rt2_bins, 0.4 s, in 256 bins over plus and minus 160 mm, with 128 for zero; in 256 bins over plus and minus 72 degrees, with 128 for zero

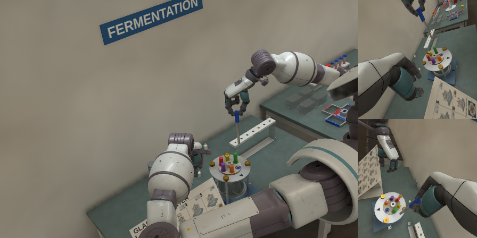R 619 -40 461, 0 -1 -100, 69 72 -1, 2, tips 22 43 152, 24 75 154, 9 55 78. L 580 243 332, 0 1 -100, -67 74 1, 30, tips 22 -33 153, 34 -84 155, 9 -83 154. Base. Camera -386 929 1378, 70 -46 -55, -61 -78 -12

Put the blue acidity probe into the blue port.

0 99 160 94 128 128 120 255 128 128 128 128 128 128 128 128 128 128 128 128 128 128 128 190 128 128 128 128 128 128 128 128 128 128 128 128
